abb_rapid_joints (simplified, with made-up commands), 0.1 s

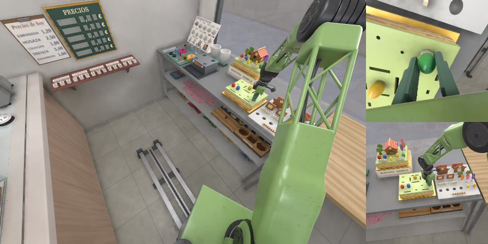R joints -8 50 92 0 38 94, 931 120 63, 0 0 -100, -100 -6 0, 28. Torso joints 664. Camera 6 230 760, 54 29 -79, 47 -88 0
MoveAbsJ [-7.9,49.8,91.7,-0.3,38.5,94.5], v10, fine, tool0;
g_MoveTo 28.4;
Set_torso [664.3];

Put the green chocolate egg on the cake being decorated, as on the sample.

MoveAbsJ [-7.9,50.2,91.9,-0.3,37.9,94.5], v50, fine, tool0;
g_MoveTo 26.5;
